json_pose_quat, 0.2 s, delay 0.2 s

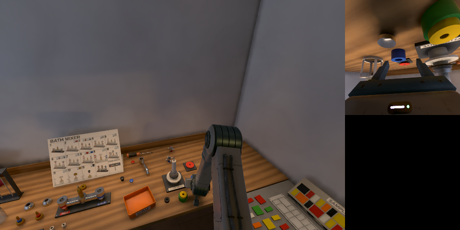R 635 -99 60, 72 -13 -68, 17 98 0, 76. Base. Camera 14 134 839, 88 -15 -45, -16 -99 0
{"arm": {"position": [0.635, -0.099, 0.060], "rotation": [0.400, 0.080, 0.912, -0.035], "gripper": 0.076}, "base": [0.000, 0.000, 0.000]}

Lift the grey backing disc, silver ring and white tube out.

{"arm": {"position": [0.637, -0.011, 0.092], "rotation": [0.402, 0.009, 0.915, -0.004]}}
